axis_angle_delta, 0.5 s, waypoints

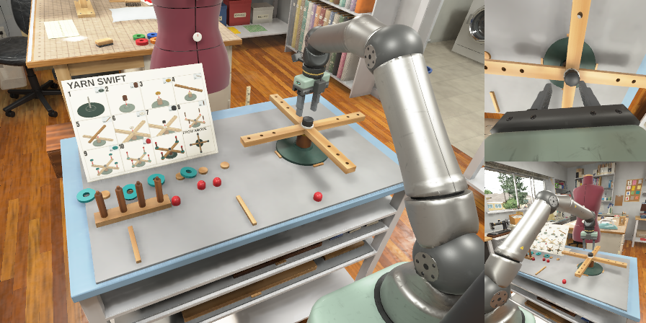R 656 -122 174, -1 -1 -100, 18 -98 1, 54. Base. Camera -119 496 714, 70 -36 -62, -42 -91 5

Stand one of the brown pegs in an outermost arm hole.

position: -1.2 11.6 0.0; rotation: -0.05 0.06 1.00 30.5
base: 0.0 0.0 0.0
